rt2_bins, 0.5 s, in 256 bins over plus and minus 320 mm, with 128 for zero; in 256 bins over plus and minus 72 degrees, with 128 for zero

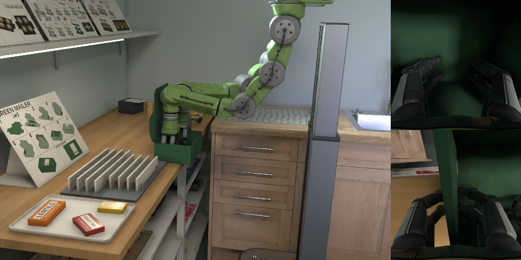R 503 34 896, 1 -5 -100, 2 100 -5, 6, tips 18 -12 144, 18 10 142, -18 10 143, -18 -12 144. L 523 189 898, 1 0 -100, -2 100 0, 50, tips 18 33 147, 18 -33 147, -18 -33 146, -18 33 146. Base. Camera 81 1855 1477, 19 -95 -27, -98 -20 2

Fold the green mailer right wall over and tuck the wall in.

0 128 128 134 131 128 128 227 128 126 128 128 130 128 128 131 128 128 125 128 128 128 128 128 128 128 138 128 128 128 128 128 128 128 128 128 128 128 128 128 128 128
